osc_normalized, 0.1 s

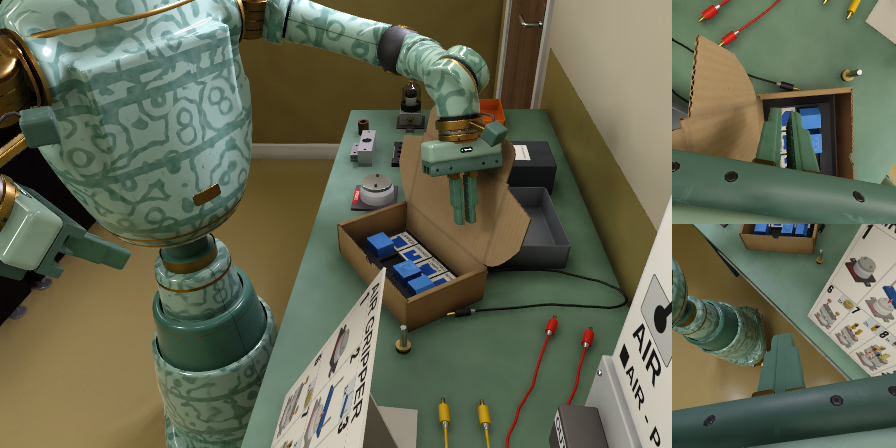R 452 -286 333, 0 62 -78, 100 1 0, 0. L 588 185 173, 27 -22 -94, -62 -79 0, 7. Base. Camera 906 -416 642, -58 57 -58, 74 67 -7

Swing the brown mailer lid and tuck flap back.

[0.000, 0.000, 0.000, 0.000, 0.000, 0.000, 1.00, 0.003, 0.136, -0.051, 0.001, 0.000, 0.030, 0.89, 0.000, 0.000, 0.000]
